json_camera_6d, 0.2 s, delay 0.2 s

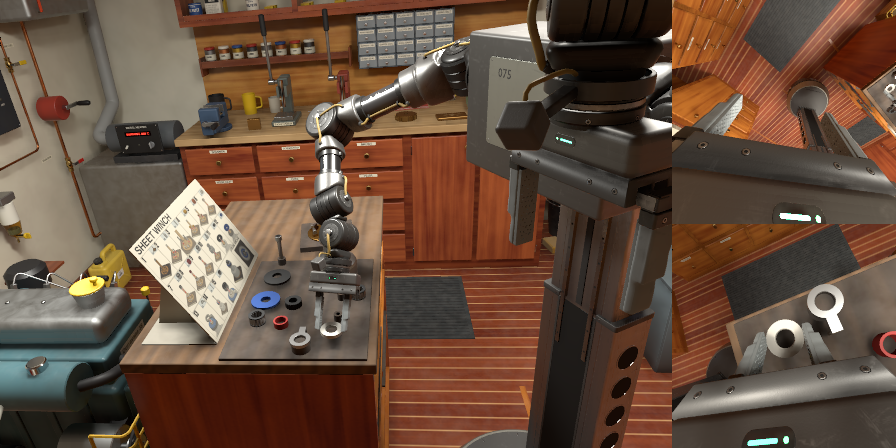R -11 232 1156, -9 98 -15, -96 -5 27, 50. L 196 29 419, 9 89 44, -39 -38 84, 110. Base. Camera 771, -9 -89 -44
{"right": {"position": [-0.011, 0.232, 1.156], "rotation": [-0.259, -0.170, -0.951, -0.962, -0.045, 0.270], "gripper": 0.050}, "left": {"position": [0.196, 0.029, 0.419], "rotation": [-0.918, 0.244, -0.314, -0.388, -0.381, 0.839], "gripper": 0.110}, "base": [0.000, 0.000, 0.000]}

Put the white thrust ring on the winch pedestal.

{"right": {"position": [-0.020, 0.145, 1.195], "rotation": [-0.450, -0.195, -0.871, -0.861, -0.164, 0.482], "gripper": 0.039}, "left": {"position": [0.196, 0.028, 0.420], "rotation": [-0.918, 0.244, -0.314, -0.388, -0.381, 0.839], "gripper": 0.110}, "base": [0.000, 0.000, 0.000]}
